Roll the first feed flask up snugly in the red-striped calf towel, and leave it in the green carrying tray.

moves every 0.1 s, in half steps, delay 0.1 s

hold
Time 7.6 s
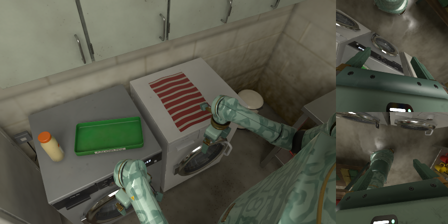C551 R551693369500600499563501577110e618654348 L480699315500600500437500423110e516655253

Le491500496
L500498500e476500488
Le470498484
hold
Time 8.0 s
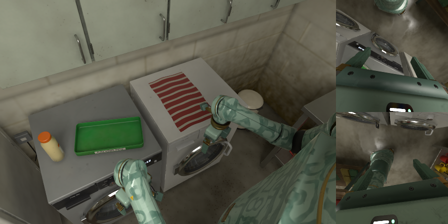C551 R551693369500600499563501577110e618654348 L480698315499600500437499422110e513655252

hold
hold
hold
B501498499
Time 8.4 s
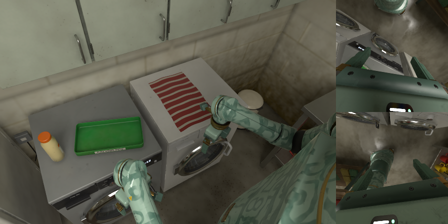C551 R551693369500600499563501577110e618654348 L480698315500600500437500422110e511654250

B504493496
B508487492
B512481489
B516475486
